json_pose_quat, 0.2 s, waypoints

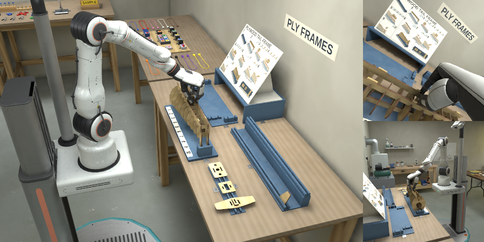R 536 242 171, 10 -3 -99, 99 -10 11, 0, tips 21 57 176, 23 77 178, 10 64 90, -14 60 79, -31 60 72. Base. Camera 101 -1164 1051, 21 80 -56, 97 -26 0
{"arm": {"position": [0.536, 0.242, 0.171], "rotation": [0.047, 0.742, 0.668, 0.028], "gripper": 0.000, "thumb": [0.021, 0.057, 0.176], "index": [0.023, 0.077, 0.178], "middle": [0.010, 0.064, 0.090], "ring": [-0.014, 0.060, 0.079], "little": [-0.031, 0.060, 0.072]}, "base": [0.000, 0.000, 0.000]}

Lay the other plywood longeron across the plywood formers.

{"arm": {"position": [0.536, 0.242, 0.169], "rotation": [0.047, 0.742, 0.668, 0.029], "thumb": [0.023, 0.072, 0.171], "index": [0.026, 0.063, 0.172], "middle": [0.010, 0.064, 0.089], "ring": [-0.014, 0.061, 0.079]}}
